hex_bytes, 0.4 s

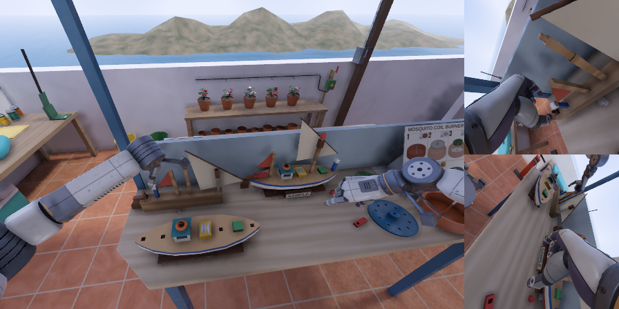R 366 504 385, 2 94 34, -100 0 5, 60, tips 15 -4 124, 15 98 125, 7 44 74, -10 40 66, -22 39 59. L -287 481 479, -34 94 -5, 14 0 -99, 29, tips 15 -16 125, 15 -77 125, 6 -43 74, -10 -40 66, -21 -39 59. Base. Camera 646, 0 61 79, 100 0 0

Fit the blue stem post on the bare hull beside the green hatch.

7DC72B81B7F97FF7F35F8800800800800800800800800800800800800800800800800800800800800800B30800800800800800800800800800800800800800800800800800800
